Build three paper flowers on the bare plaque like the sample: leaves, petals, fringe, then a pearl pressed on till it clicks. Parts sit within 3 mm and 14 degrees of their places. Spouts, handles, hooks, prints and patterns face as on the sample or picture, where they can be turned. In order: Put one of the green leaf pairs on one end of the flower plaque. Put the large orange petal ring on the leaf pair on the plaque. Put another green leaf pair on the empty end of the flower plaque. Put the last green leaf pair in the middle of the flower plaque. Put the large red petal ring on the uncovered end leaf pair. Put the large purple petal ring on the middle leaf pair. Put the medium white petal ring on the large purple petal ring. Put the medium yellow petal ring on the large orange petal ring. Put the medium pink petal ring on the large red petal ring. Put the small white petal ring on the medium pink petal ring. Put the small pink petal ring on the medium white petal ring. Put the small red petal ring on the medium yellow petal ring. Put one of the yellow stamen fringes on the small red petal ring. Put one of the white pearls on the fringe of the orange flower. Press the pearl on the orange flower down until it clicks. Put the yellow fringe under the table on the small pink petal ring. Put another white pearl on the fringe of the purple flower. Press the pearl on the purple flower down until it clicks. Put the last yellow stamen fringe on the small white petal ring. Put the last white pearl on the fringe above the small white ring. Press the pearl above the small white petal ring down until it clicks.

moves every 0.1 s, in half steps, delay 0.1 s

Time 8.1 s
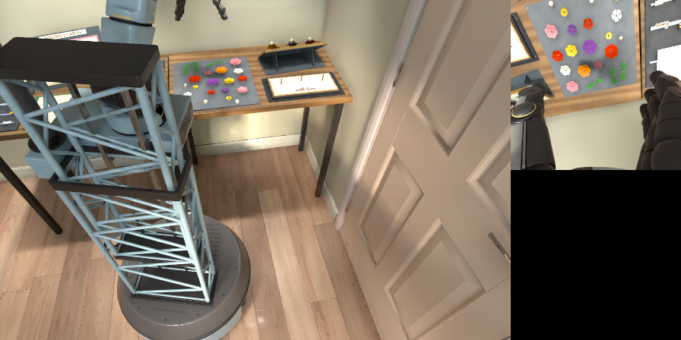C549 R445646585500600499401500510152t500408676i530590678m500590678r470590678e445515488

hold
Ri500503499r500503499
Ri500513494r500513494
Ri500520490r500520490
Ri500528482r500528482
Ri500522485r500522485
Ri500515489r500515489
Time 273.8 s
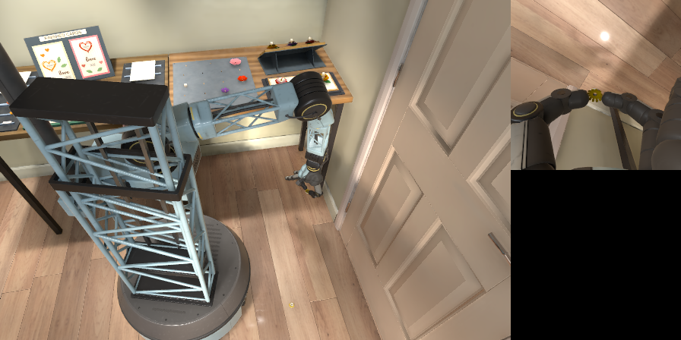C549 R565824500498600501437498578018t500478658i530619662m500519660r470619662e541651456

R500456500e500456500
R500456500e500456500
R500456500e500456500
R500456500e500456500
R500454500e500454498
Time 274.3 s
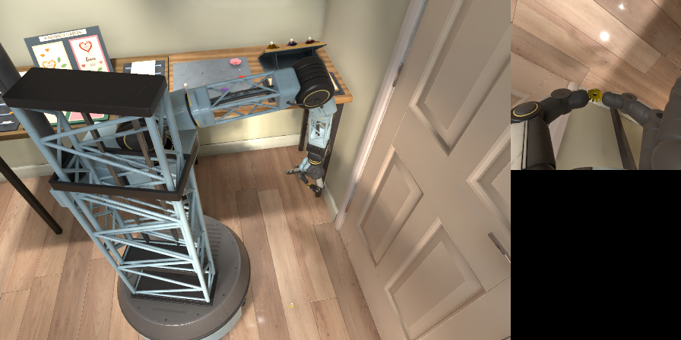C549 R565812500498600501437498578018t500478658i530619662m500519660r470619662e541639456

R500456500e500456498
R498456500e500456500
R498456500e500456500
R500456500e500456500
R500458500e500456500
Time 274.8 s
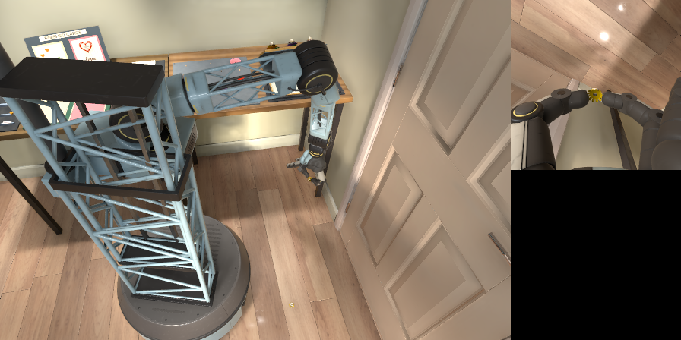C549 R565800500498600501437498578018t500478658i530619662m500519660r470619662e541627456

R500456500e500454500
R500454500e500454500
R500456500e500456500
R500460500e500460500
R500468500e500466500
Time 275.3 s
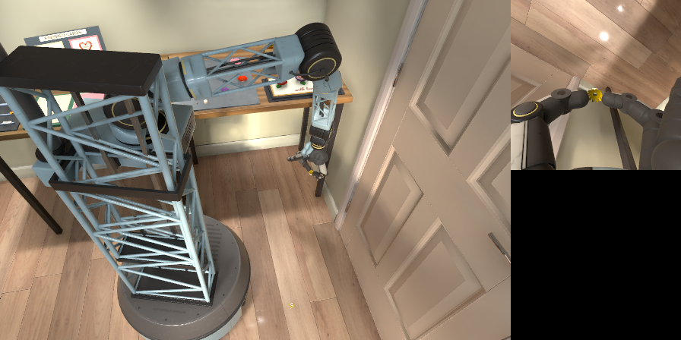C549 R565788500498600501437498578018t500478658i530619662m500519660r470619662e541615456

R500474500e500472502
R500480500e500480500
R500486500e500486498
hold
hold
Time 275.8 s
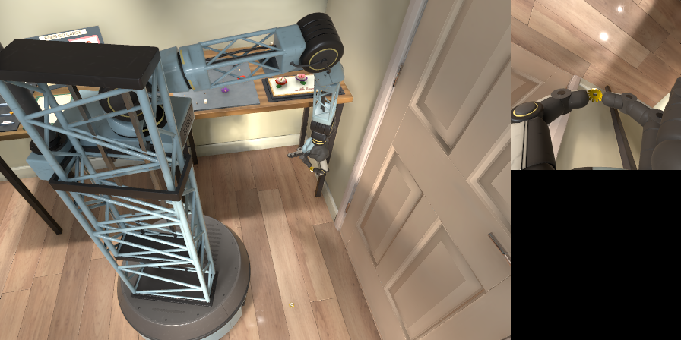C549 R565782499498600501437498578018t500478658i530619662m500519660r470619662e541609456

hold
hold
R498494500
R498490500500498500500
R500484500
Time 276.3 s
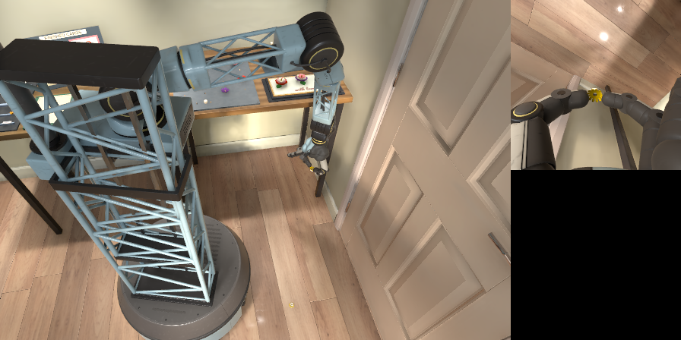C549 R565782499498600501437498578018t500478658i530619662m500519660r470619662e541608456

R500478500500496500500
R500468502500494500500
R500462502500494500500
R500458502500494500500
R500454502500492500500
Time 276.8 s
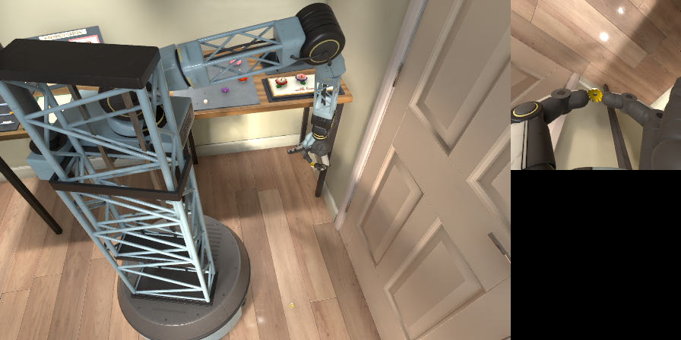C549 R565774500498600501434498575018t500478658i530619662m500519660r470619662e540602455

R500448502500490500500
R500444500500490500500
R500440502500490500500
R500438502500490502500
R500434502500490502500
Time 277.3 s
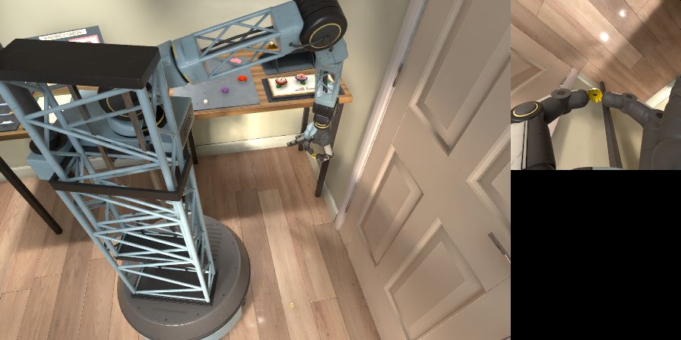C549 R565761500499600501428498569018t500478658i530619662m500519660r470619662e538590451

R498432502500490500500
R500432502500488500500e490454467
R500432502500488502500
R500432500502488502500
R500430504502488500500
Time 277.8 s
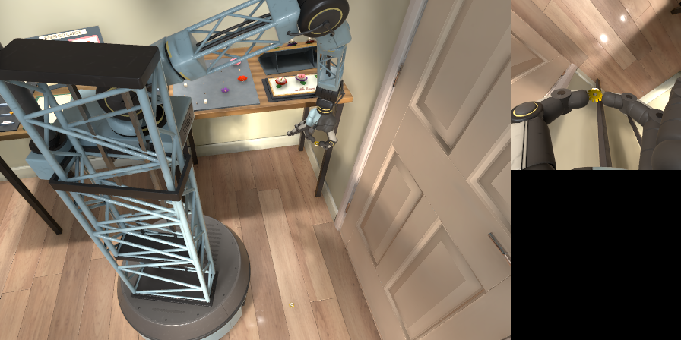C549 R565743500498600501421498561018t500478658i530619662m500519660r470619662e535577443

R498430502500488500500
R500432502500488500500
R500436502500490502500
R500436502500490502500
R500440502500490500500
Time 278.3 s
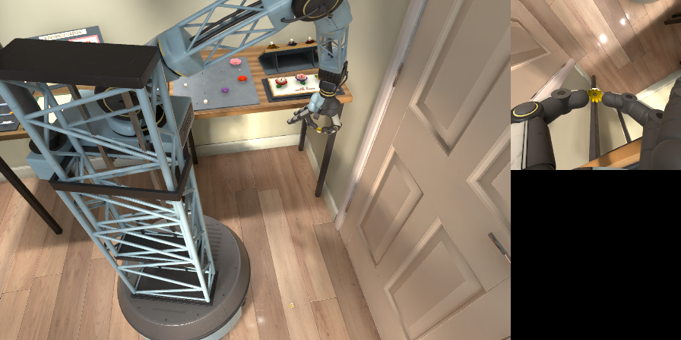C549 R564722501498600502414497551018t500478658i530619662m500519660r470619662e530565436

R500444502500490500500
R498448502500492500500e485476476
R500452500500492502500e486478478
R500456500500492502500e488480485
R500462502500494500500e489482487
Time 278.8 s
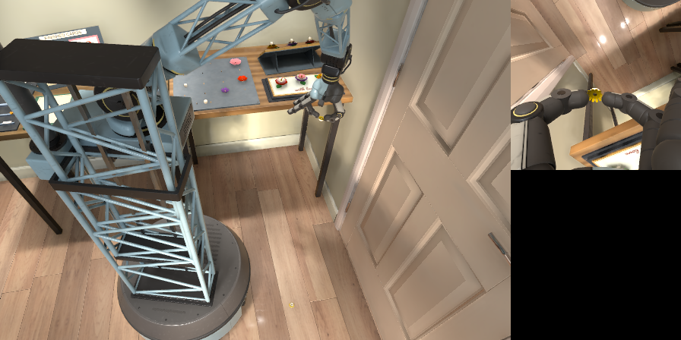C549 R565708501498600502410497543018t500478658i530619662m500519660r470619662e525557431

R498470502500496500500
R500476500500496500500
R500482502500496500500
R500488502
hold
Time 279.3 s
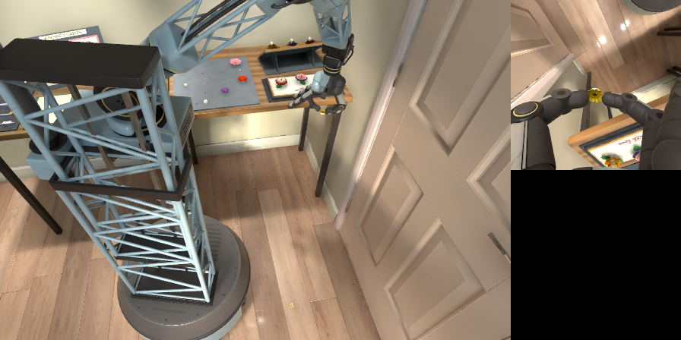C549 R564701502498600502408497539018t500478658i530619662m500519660r470619662e522552428

hold
hold
R499500506
R498500516
R494500532
R493500543
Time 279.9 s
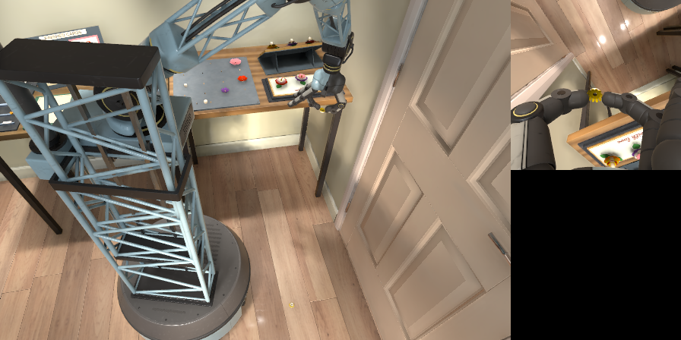C549 R564700504498600502408497539018t500478658i530619662m500519660r470619662e522552429

R491500559
R492500572
R489498577
R489498577e506518549
R489500577e507522547
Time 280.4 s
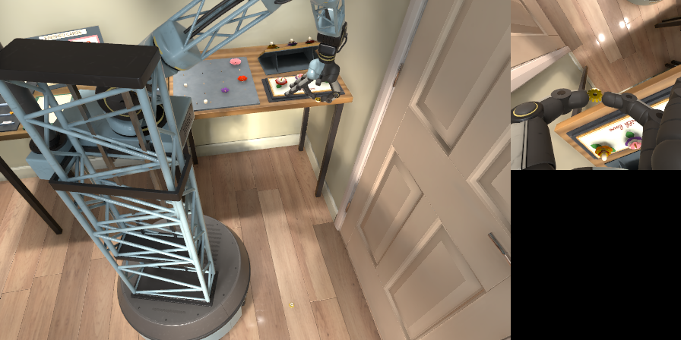C549 R562700522498600501408497539018t500478658i530619662m500519660r470619662e523555441

R489500577
R489500577
R487500577
R489500577
R491498577
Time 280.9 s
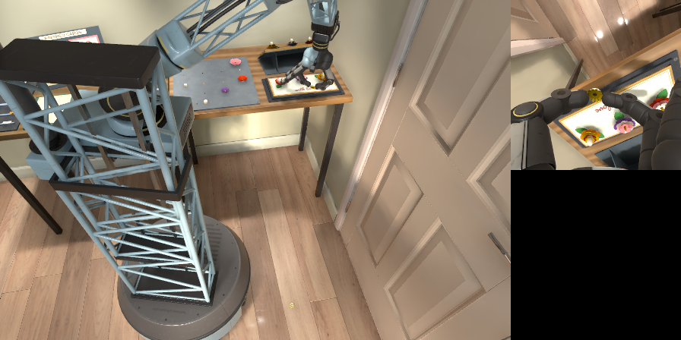C549 R559700541497600501408497539018t500478658i530619662m500519660r470619662e524561456

R489500577e500528550
R489500577
R489500577
R489500577
R490502569
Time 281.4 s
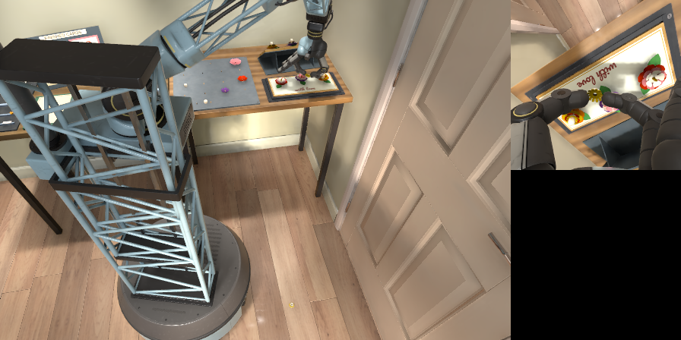C549 R556700562497600501408497539018t500478658i530619662m500519660r470619662e524568470

R491506559
R493508547
R496510538
R498510522
R499510510
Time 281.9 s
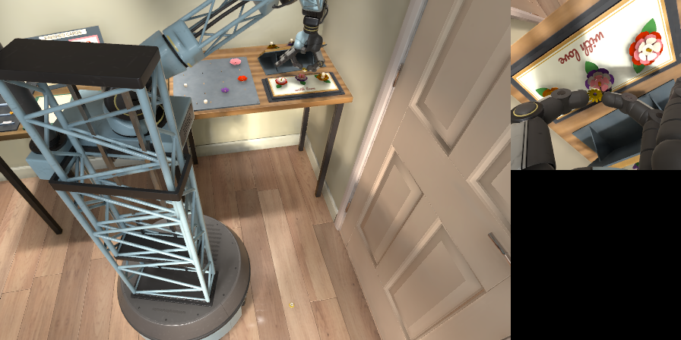C549 R554703578498600501408497539018t500478658i530619662m500519660r470619662e522575482

hold
hold
hold
R494504499
R490508501
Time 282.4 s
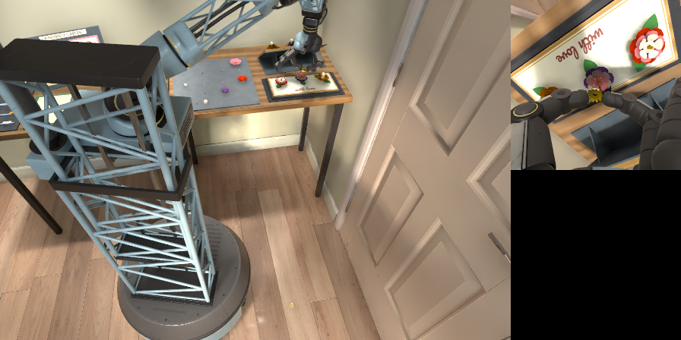C549 R554704579498600501408497539018t500478658i530619662m500519660r470619662e522576483

R490512501
R492514501500502500500e504510500
R494516499
R498514498
R500512500
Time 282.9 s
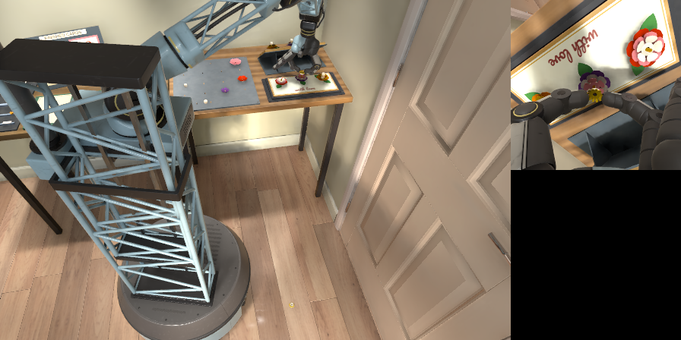C549 R552707579498600501408497540018t500478658i530619662m500519660r470619662e522578484

R500514500
R500514500
R498514498
hold
hold
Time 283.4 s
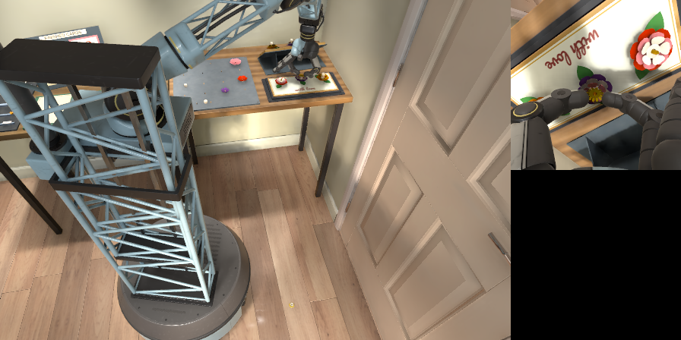C549 R552711578498600501408497540018t500478658i530619662m500519660r470619662e523580485

hold
Ri500505496r500505496
hold
R500502500t500498500m500503500
Rt500495500i500502498m500506500r500502498
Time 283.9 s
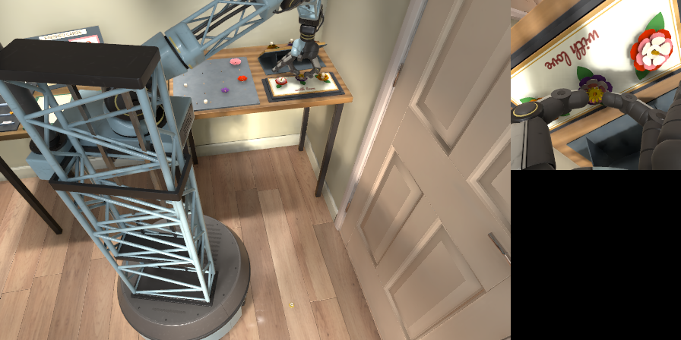C549 R552711578498600501408497540017t500478658i530623659m500519660r470623659e523580485

Rm500506500
Rt500496500i500501499r500501499
hold
hold
hold
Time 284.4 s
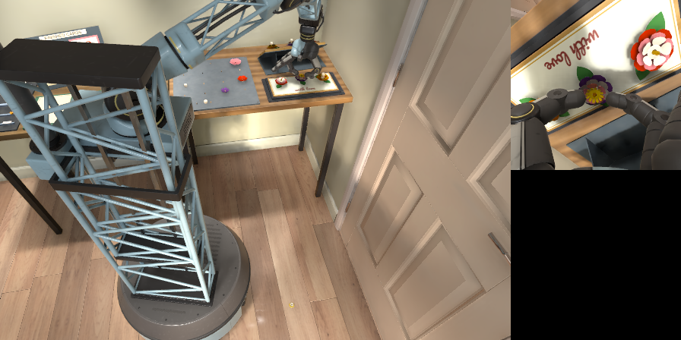C549 R552711578498600501408497540028t500473658i530624657m500525660r470624657e523580485

R500490500
R498476500
R479464492
R446458480500502500500
R413464470500504500500
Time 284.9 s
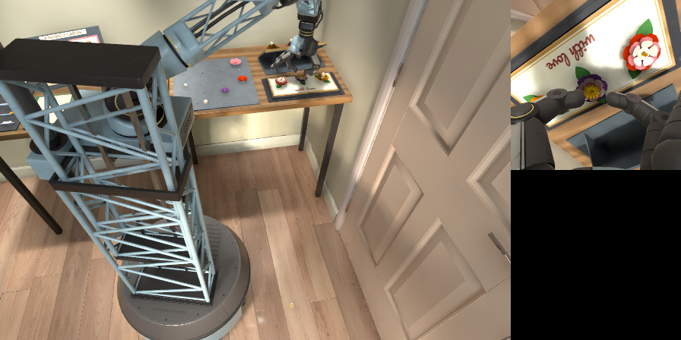C549 R549706577498600502409497540029t500473658i530624657m500525660r470624657e522576483

R392480462498506500500e468428484
R382494456498508500500e465434490
R378498454498508502500
R376498454498508502500
R380500454498508500500
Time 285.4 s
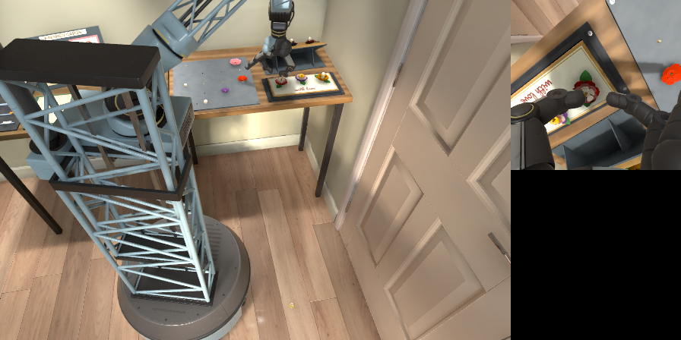C549 R519702566499600501411499546029t500473658i530624657m500525660r470624657e512556480

R380500456500506500500
R380500454500506502500e449452510
R378498456498508502500e448458514
R380500456498508502500
R380500456498506500500
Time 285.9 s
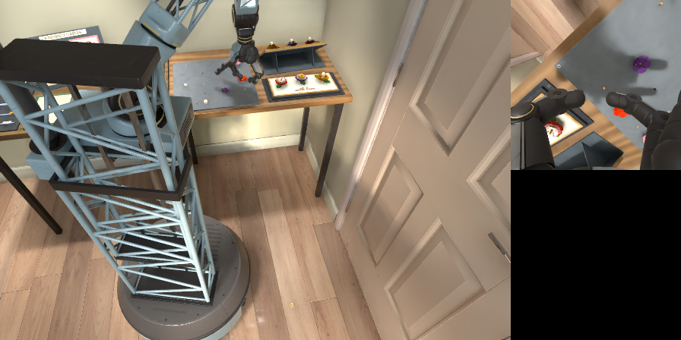C549 R486702554500600501415499553029t500473658i530624657m500525660r470624657e496541484

R378500456498506500500
R382502456498508502500
R388508459498508502500e432478533
R406522463e445494538
R429538472498502500500e454510551
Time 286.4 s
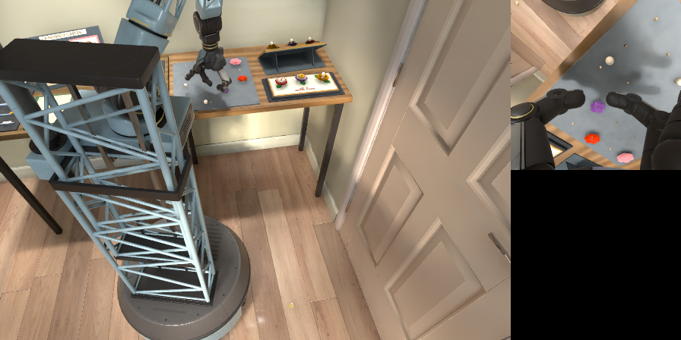C549 R455704542500600500419500558029t500473658i530624657m500525660r470624657e475531493

R456542483
R481534494
R494522497
hold
hold
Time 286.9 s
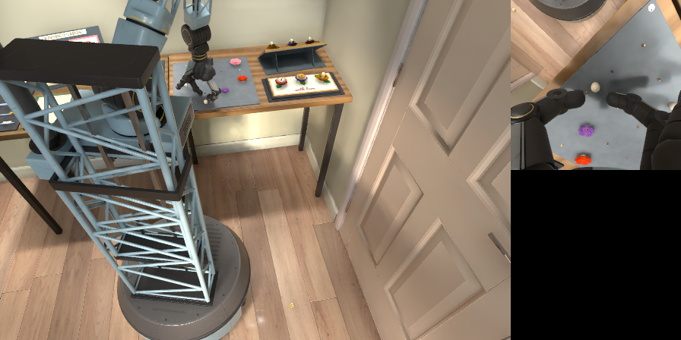C549 R446712539500600500419501559029t500473658i530624657m500525660r470624657e466534504

hold
R500500500
R500506500t500506500m500496500
R500516500t500507500m500495500
R500522502500502500500m500495500
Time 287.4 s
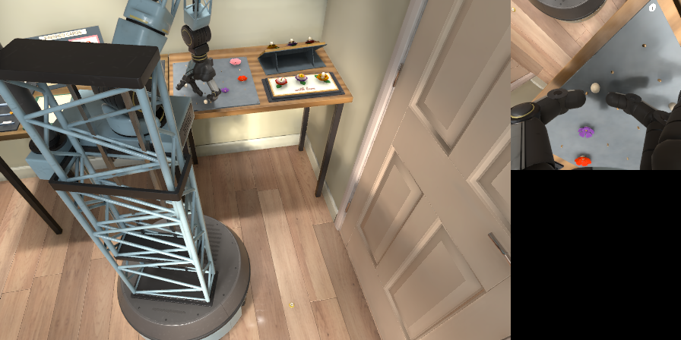C549 R446713539500600500419500559028t500473658i530624657m500524660r470624657e466535505

R500524502t500500499m500499499
R500520500t500500499i500496503m500498499r500496503
R500512500t500501500i500500499m500498500r500500499
Rt500499500i500499500m500498500r500499500
R500502500t500499500i500498502m500498500r500498502
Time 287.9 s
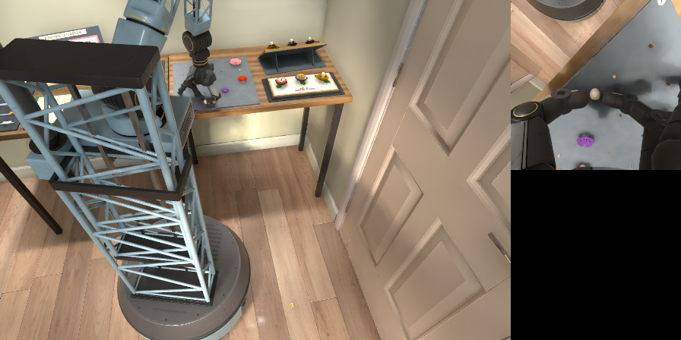C549 R446718539500600500420500559017t500478658i530622658m500519660r470622659e463538510

Rt500499500i500502499m500500501r500502499
Rt500501500i500500501m500499500r500500501
Ri500502498r500502498
R500498500t500505500m500496500r500501499
Rt500505500m500495500
